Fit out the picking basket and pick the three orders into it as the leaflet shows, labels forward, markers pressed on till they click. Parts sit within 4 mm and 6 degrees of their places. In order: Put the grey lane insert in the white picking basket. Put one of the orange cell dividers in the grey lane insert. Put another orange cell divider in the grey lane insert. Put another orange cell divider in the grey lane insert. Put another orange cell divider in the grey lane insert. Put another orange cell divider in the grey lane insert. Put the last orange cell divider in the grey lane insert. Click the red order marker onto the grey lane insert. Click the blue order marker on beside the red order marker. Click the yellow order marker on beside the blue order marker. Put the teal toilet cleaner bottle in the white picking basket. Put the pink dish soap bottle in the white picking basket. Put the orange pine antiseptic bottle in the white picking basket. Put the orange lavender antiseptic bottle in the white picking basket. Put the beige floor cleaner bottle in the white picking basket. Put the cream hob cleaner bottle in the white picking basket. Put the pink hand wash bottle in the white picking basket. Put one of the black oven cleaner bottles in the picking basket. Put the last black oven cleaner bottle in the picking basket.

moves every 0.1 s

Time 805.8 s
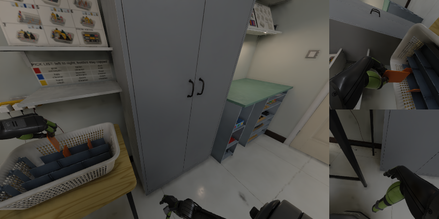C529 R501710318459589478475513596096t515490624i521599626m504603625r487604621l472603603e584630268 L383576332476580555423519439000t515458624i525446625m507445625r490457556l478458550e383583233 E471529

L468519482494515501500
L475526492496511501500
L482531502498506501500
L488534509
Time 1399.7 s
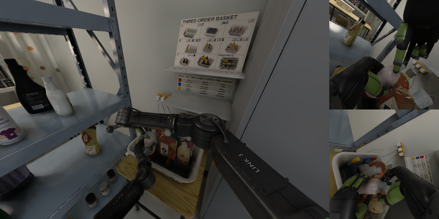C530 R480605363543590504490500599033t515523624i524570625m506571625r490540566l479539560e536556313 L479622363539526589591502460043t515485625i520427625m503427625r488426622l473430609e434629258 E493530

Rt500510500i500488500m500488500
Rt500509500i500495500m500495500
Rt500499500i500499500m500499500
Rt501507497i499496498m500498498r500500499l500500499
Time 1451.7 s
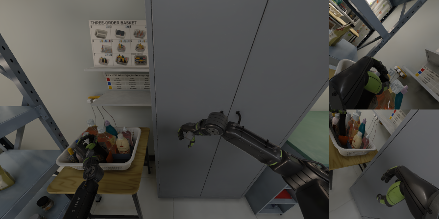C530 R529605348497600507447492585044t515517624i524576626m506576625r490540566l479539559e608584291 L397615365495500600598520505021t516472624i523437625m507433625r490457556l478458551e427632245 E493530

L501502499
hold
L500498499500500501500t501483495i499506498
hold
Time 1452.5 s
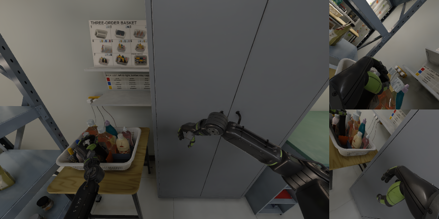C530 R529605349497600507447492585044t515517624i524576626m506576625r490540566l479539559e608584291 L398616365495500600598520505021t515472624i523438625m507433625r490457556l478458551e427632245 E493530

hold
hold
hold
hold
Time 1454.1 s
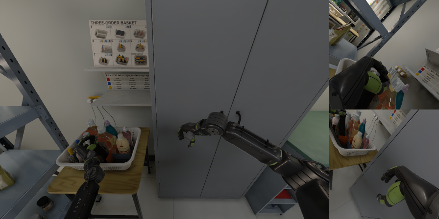C530 R529605349497600507447492585044t515517624i524576626m506576625r490540566l479539559e608584292 L398616365495500600598520505020t515471624i523438625m505433625r490457556l478458551e427632244 E493530

L500502499
L500502499
L501500499
hold
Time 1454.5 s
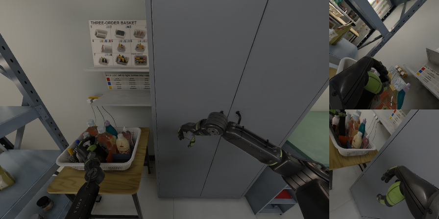C530 R529605349497600507447492585044t515517624i524576626m506576625r490540566l479539559e608584291 L398618365495500600598520505020t515471624i523438625m505433625r490457556l478458551e427632244 E493530

hold
hold
hold
L500499499t500483495i500504499m501510496
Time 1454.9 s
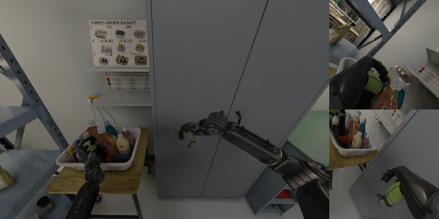C530 R529605349497600507447492585044t515517624i524576626m506576625r490540566l479539559e608584292 L398618365495500600598520505020t515471624i523438625m505433625r490457556l478458551e427633244 E493530

L500500499
L500500499
hold
hold
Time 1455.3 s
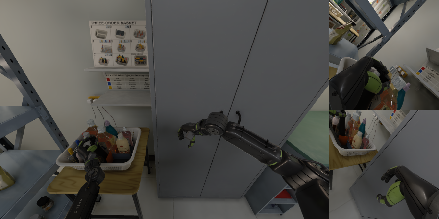C530 R529605349497600507447492585044t515517624i524576626m506576625r490540566l479539559e608584292 L398618365495500600598520505021t515471624i524438625m506433625r490457556l478458551e427633244 E493530

L500497499
L500495499
L500493498
L500492498
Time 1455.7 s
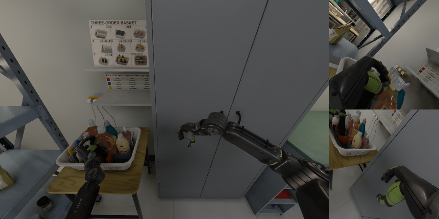C530 R529605349497600507447492585044t515517624i524576626m506576625r490540566l479539559e608584291 L398617365495501600598520505020t515471624i523439625m506433625r490457556l478458551e427633244 E493530

hold
L500496499
hold
hold
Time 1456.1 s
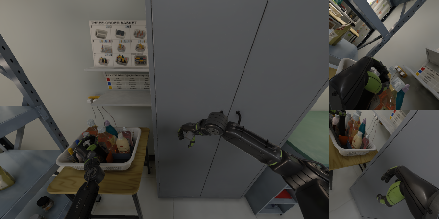C530 R529605349497600507447492585044t515517624i524576626m506576625r490540566l479539559e608584292 L398616365495500600598520505020t514471624i523439625m506433625r490457556l478458551e427632244 E493530

hold
hold
hold
hold
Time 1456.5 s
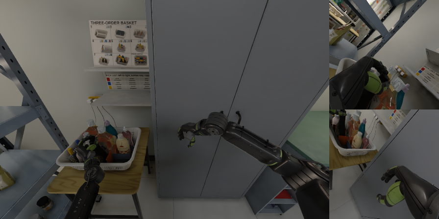C530 R529605349497600507447492585044t515517624i524576626m506576625r490540566l479539559e608584292 L398616365495500600598520505020t514471624i523439625m506433625r490457556l478458551e427632244 E493530

hold
hold
hold
hold
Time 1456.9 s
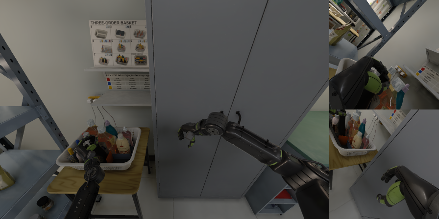C530 R529605349497600507447492585044t515517624i524576626m506576625r490540566l479539559e608584292 L398616365495500600598520505020t514471624i523439625m506433625r490457556l478458551e427632244 E493530

hold
hold
hold
hold
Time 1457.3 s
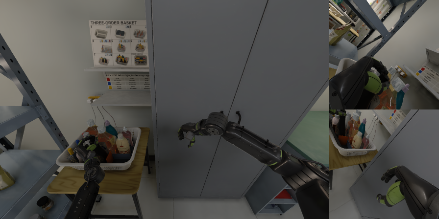C530 R529605349497600507447492585044t515517624i524576626m506576625r490540566l479539559e608584292 L398616365495500600598520505020t514471624i523439625m506433625r490457556l478458551e427632244 E493530

hold
hold
L500498500
L499499500
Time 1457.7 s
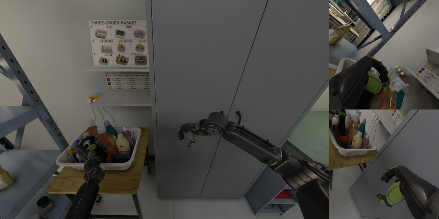C530 R529605349497600507447492585044t515517624i524576626m506576625r490540566l479539559e608584292 L398617365495500600598520505020t514471624i523439625m506433625r490457556l478458551e427632245 E493530

L499500500500501500500
L499501500
L500502499t502484495i499503499m500511496
L500501499
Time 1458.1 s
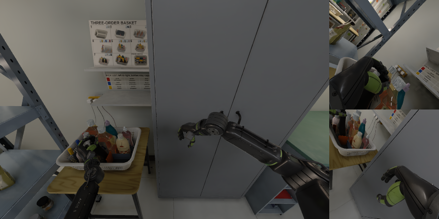C530 R529605349497600507447492585044t515517624i524576626m506576625r490540566l479539559e608584292 L397618366496500600598520504020t515471624i523439625m506433625r490457556l478458551e427632245 E493530

L500501499
L500501499
hold
hold
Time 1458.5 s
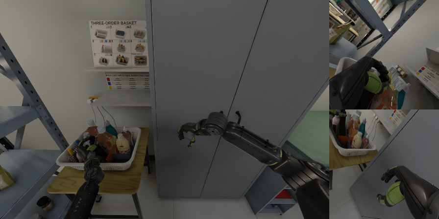C530 R529605349497600507447492585044t515517624i524576626m506576625r490540566l479539559e608584292 L397618366496500600598520504020t516471623i524438625m506432625r490457556l478458551e427632245 E493530

L500498499500500500500
hold
hold
hold
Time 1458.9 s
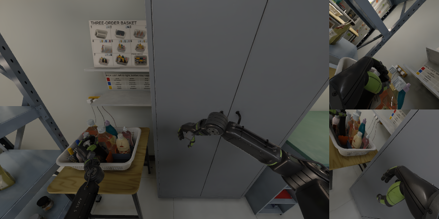C530 R529605349497600507447492585044t515517624i524576626m506576625r490540566l479539559e608584292 L397618366496500600598521504020t516471623i523438625m506432625r490457556l478458551e427632245 E493530

L500499499t500491497i499502499m500508497
Lt500498500i500501500m500501500
Lt500502500i500498500m500498500
Lt500504500i500496500m500496500
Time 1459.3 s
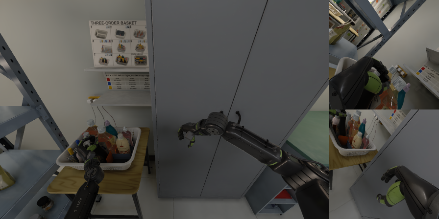C530 R529605349497600507447492585044t515517624i524576626m506576625r490540566l479539559e608584292 L397618366496500600598521504023t515472624i524437625m506431625r490457556l478458551e427632245 E493530

Lt500508500i500489500m500493500r500501501l500501501
Lt500512501i500484500m500489500r500501502l500500503
Li500485500m501489500r500502506l500501504
Li500494500m500497500r500501504l501502506
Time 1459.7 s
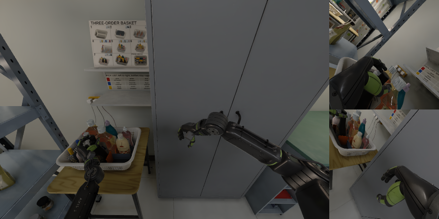C530 R529605349497600507447492585044t515517624i524576626m506576625r490540566l479539559e608584292 L397618366496500600598521504047t515483624i524421625m506419625r490458558l478459554e427632245 E493530

Lm500502500r500501507
Li500502500r500501505l500500502
L500499494r500501503l500500502
L501498484r500500502
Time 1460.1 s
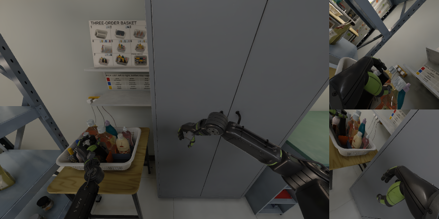C530 R529605349497600507447492585044t515517624i524576626m506576625r490540566l479539559e608584292 L397618365496500600598521504048t515485624i524421625m506421625r490460565l478460558e427632244 E493530

L501497475r500500501l501501502
L501495470
L501494470
L501494474
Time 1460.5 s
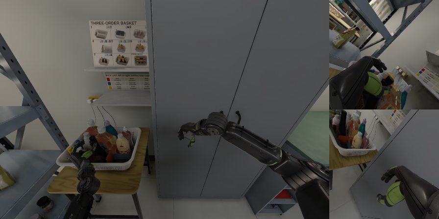C530 R529605349496600507447492585044t515517624i524576626m506576625r490540566l479539559e608584292 L398617353496501600598520504048t515485624i524421625m506421625r490460566l479461560e426635233 E493530

L501495480
L500497490
L500499497
hold
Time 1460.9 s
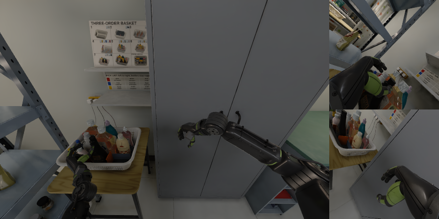C530 R529605349497600507447492585044t515517624i524576626m506576625r490540566l479539559e608584292 L398615348496500600598520504048t515485624i524421625m506421625r490460566l479461560e426635228 E493530

hold
hold
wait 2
L499500499
hold
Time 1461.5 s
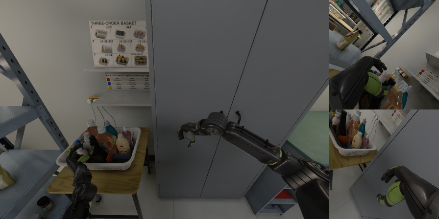C530 R529605349496600507447492585044t515517624i524576626m506576625r490540566l479539559e608584292 L398616348496500600598520504048t515485624i524421625m506421625r490460566l479461560e426635228 E493530

hold
hold
L500500508500501497500e497498509
L499502517500501494500e498498517
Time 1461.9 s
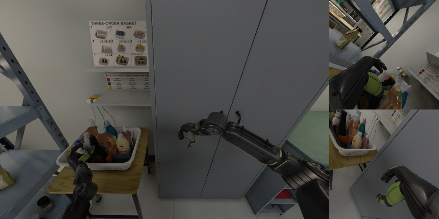C530 R529605349497600507447492585044t515517624i524576626m506576625r490540566l479539559e608584292 L398616351497500600598518503048t515485624i524421625m506421625r490460566l479461560e426635230 E493530

L498503521501501493500
L498503521501501493500
L498502520500501493500
L498503519500501493500
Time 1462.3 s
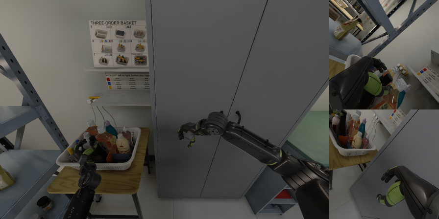C530 R529605349497600507447492585044t515517624i524576626m506576625r490540566l479539559e608584292 L397618361498500600600507502048t515485624i524421625m506421625r490460566l479461560e427634239 E493530

L498503518500501493500
L498502516500501494500
L499500509500500497500
hold
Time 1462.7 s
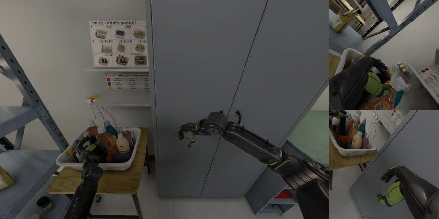C530 R529605349497600507447492585044t515517624i524576626m506576625r490540566l479539559e608584292 L396619366499500600600500501048t515485624i524421625m506421625r490460566l479461560e428633245 E493530

hold
hold
Lt500488500i500512500m500512500
hold
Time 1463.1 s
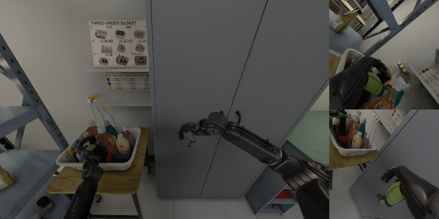C530 R529605349497600507447492585044t515517624i524576626m506576625r490540566l479539559e608584292 L396619366499500600600500501037t515479625i524427625m506427626r490460566l479461560e428633245 E493530

Lt500489500i500512500m500513500
Lt500496500i499500500m500501499
Lt500497498i499501499m500502498r500500499l500500499
Lt501489496i499504498m500505497r500500497l500500497
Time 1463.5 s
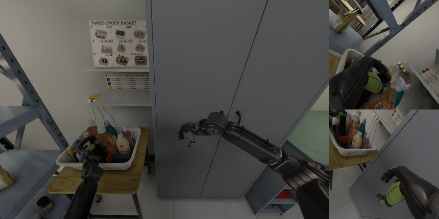C530 R529605349497600507447492585044t515517624i524576626m506576625r490540566l479539559e608584292 L396619366499500600600500501028t515473624i523431625m506431625r490460566l479461559e428633245 E493530

Lt501484495i499510498m500510497l501500497
Li499509498r500500497
L500499499t501485496i499510498m499510497r500500497l501499497
Lt501484496
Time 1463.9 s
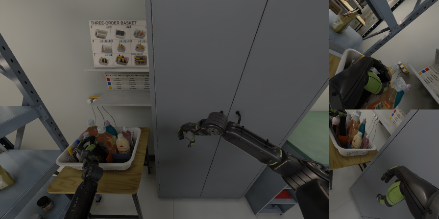C530 R529605349497600507447492585044t515517624i524576626m506576625r490540566l479539559e608584292 L396619366499500600600500501025t515472623i523432625m506432625r490460562l479460555e428633245 E493530

Lr500500497
Lr500500497l500500498
L500498499
L500496499r500499497l500500498
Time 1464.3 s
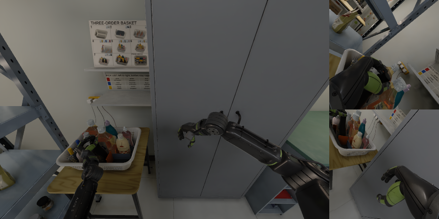C530 R529605349497600507447492585044t515517624i524576626m506576625r490540566l479539559e608584292 L396619366499500600600500501025t515472624i523432625m506432625r490460559l479460553e428633245 E493530

L499494498
L499493498e495498501
L500493498r499499499l500499499
L500493498
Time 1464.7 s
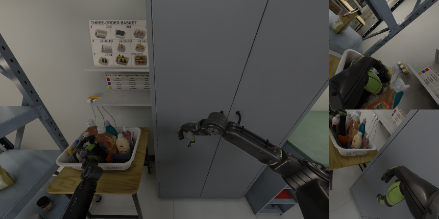C530 R529605349497600507447492585044t515517624i524576626m506576625r490540566l479539559e608584291 L396618366499500600600500501025t514473624i523433625m505433625r490459557l478459552e427632245 E493530

hold
Lt503483495r500498499l500499499
hold
L500497499
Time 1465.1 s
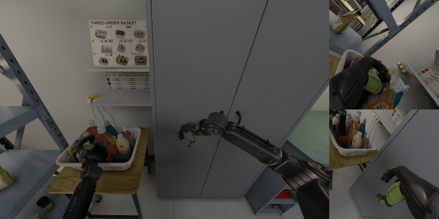C530 R529605349497600507447492585044t515517624i524576626m506576625r490540566l479539559e608584291 L396618366499500600600500501025t514473624i523433625m505433625r490457556l478458551e427632245 E493530

L501497499
L502497498
L503498497
L502500497
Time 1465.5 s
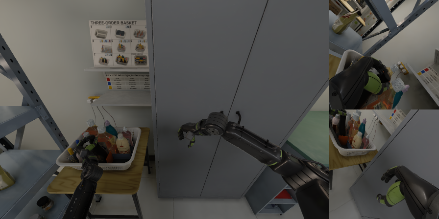C530 R529605349497600507447492585044t515517624i524576626m506576625r490540566l479539559e608584291 L397618365499500600600500501025t514473624i523433625m505433625r490457556l478458551e427632245 E493530

L502501498
L501501498
L500501499
L500500499
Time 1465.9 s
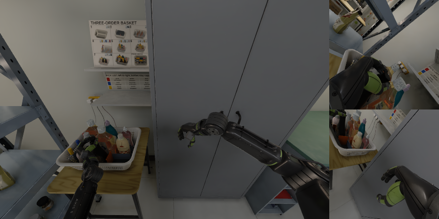C530 R529605349497600507447492585044t515517624i524576626m506576625r490540566l479539559e608584292 L397619365499500600600500501025t514473624i523433625m505433625r490457556l478458551e428633244 E493530

hold
hold
L500500499
L500501499
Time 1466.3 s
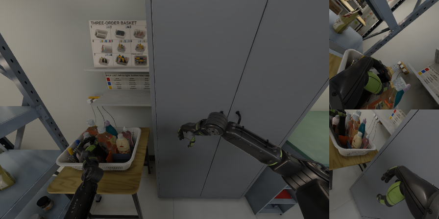C530 R529605349497600507447492585044t515517624i524576626m506576625r490540566l479539559e608584292 L397619365499500600600500501025t515473624i523433625m506433625r490457556l478458551e428633244 E493530

L501501499
hold
hold
hold
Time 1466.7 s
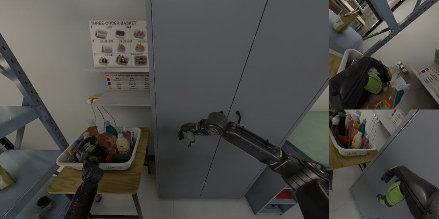C530 R529605349497600507447492585044t515517624i524576626m506576625r490540566l479539559e608584292 L397619365499500600600500501025t515472624i523432625m506433625r490457556l478458551e428633245 E493530

L500498499
hold
hold
hold
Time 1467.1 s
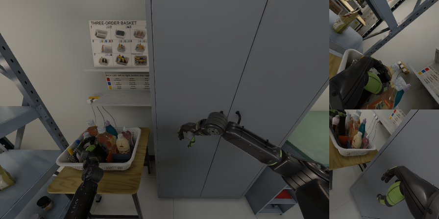C530 R529605349497600507447492585044t515517624i524576626m506576625r490540566l479539559e608584292 L397619365499500600600500501025t515473624i523433625m506433625r490457556l478458551e428633244 E493530

L500499499t501490498i500506499m500505499
Lt500498500i500501500m500501500
Lt500502500i500498500m500498500
Lt500504500i500496500m500496500
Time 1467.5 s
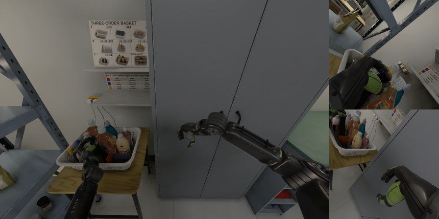C530 R529605349497600507447492585044t515517624i524576626m506576625r490540566l479539559e608584292 L397619365499500600600500501029t515474624i524431625m506431625r490457556l478458551e428633244 E493530

Lt500508500i500492500m500492500r500501501l500501501
Lt500512500i500489500m500489500r500501502
Li500492500m500492500r500502506l501502505
Lr500501504l501501504
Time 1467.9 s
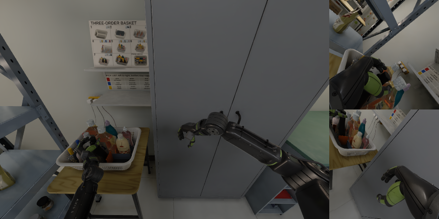C530 R529605349497600507447492585044t515517624i524576626m506576625r490540566l479539559e608584292 L397619365499500600600500501050t515486624i524420625m506420625r490459560l478460554e428633244 E493530

Lr500501507l501501506
hold
L500499495r500501504l500501504
L500498484
